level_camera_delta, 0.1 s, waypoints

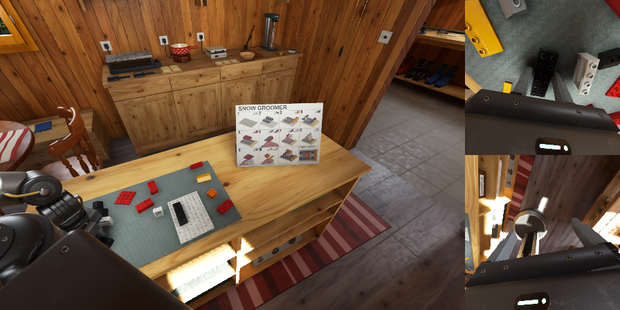R 462 309 135, 0 100 0, 88 0 -47, 110. L -471 664 292, 0 100 0, 13 0 99, 41. Base. Head 28 42. Camera 690, 0 67 74, 100 0 0

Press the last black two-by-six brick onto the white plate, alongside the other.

R500500500 L500500500500499500500 B500500500 E499500
